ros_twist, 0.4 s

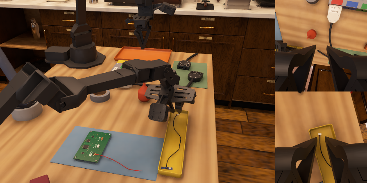R 512 14 32, 26 33 -91, 93 -33 14, 17. L 392 183 195, 6 -6 -100, 3 100 -6, 24. Camera 474 -667 504, -11 86 -51, 99 12 -1

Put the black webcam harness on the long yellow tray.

right_twist: {linear: {x: -0.052, y: -0.056, z: 0.159}, angular: {x: 0.01, y: -0.01, z: 0.00}}
right_gripper: {position: 0.017}
left_twist: {linear: {x: -0.001, y: 0.001, z: 0.000}, angular: {x: 0.00, y: 0.00, z: 0.00}}
left_gripper: {position: 0.024}
